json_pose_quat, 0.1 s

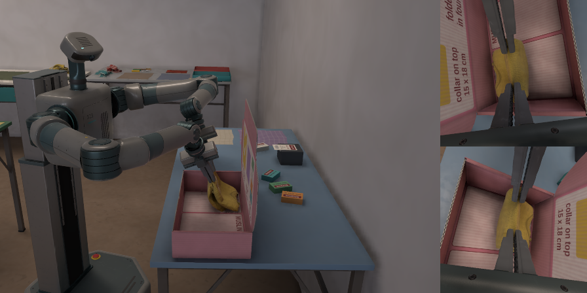R 615 -27 128, 19 51 -84, 90 26 36, 3. L 590 58 127, 41 -18 -89, -90 -27 -35, 5. Base. Camera 987 -1323 752, -24 91 -34, 96 26 3
{"right": {"position": [0.615, -0.027, 0.128], "rotation": [0.069, -0.541, -0.792, -0.274], "gripper": 0.003}, "left": {"position": [0.590, 0.058, 0.127], "rotation": [0.056, -0.764, 0.602, -0.223], "gripper": 0.005}, "base": [0.000, 0.000, 0.000]}

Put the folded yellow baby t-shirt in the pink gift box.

{"right": {"position": [0.595, -0.034, 0.119], "rotation": [0.096, -0.553, -0.792, -0.241], "gripper": 0.000}, "left": {"position": [0.571, 0.051, 0.119], "rotation": [0.025, -0.773, 0.602, -0.198], "gripper": 0.004}}
